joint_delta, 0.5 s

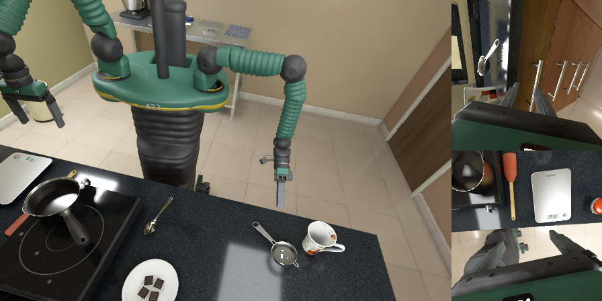R joints 23 8 -6 130 1 41 -29, 335 -342 356, 0 0 -100, 0 -100 0, 110. L joints 73 75 4 101 107 50 -98, 407 540 112, 82 1 -57, -56 18 -81, 39. Torso joints 784. Base. Camera 934 259 881, -72 4 -69, -4 99 11

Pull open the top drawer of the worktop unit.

R500501500500500500500500 L528600511439536539483500 B500500500
